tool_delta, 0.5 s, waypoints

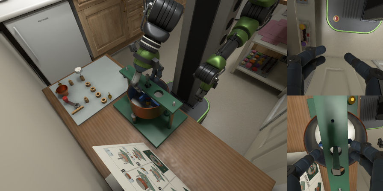R -6 424 376, -1 100 2, 73 -1 69, 58, tips 0 -38 145, 12 37 147, -12 37 147. L 295 702 517, 0 100 0, 72 0 69, 36, tips 0 27 146, 12 -26 147, -12 -26 147. Base. Camera 1429, -3 80 60, 100 4 0

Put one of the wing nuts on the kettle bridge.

R596462463500499532501t500499500i500500500m500500500 L500500500500500500501t500501500i500500500m500500500 B500500500
